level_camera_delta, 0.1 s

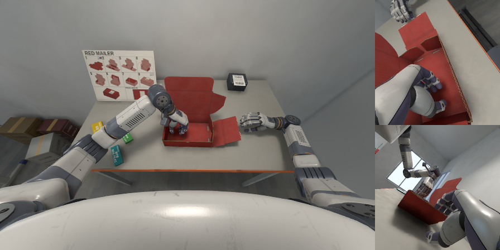R 305 557 361, -82 57 4, -57 -82 2, 52, tips 15 13 125, 21 80 126, 4 80 125, -12 81 122, -28 83 109. L -54 537 323, -26 96 -11, -95 -27 -14, 25, tips 15 -27 125, 21 -67 125, 4 -68 126, -12 -67 121, -28 -69 109. Base. Head 0 56. Camera 1405, 0 83 56, 100 0 0

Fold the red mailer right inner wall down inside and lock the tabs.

R498503500500500500501t500500500i500500500m500500500r500500500l500500500 L506544505497498498499t500500500i500500500m500501500l500500500 B500500500 E500500
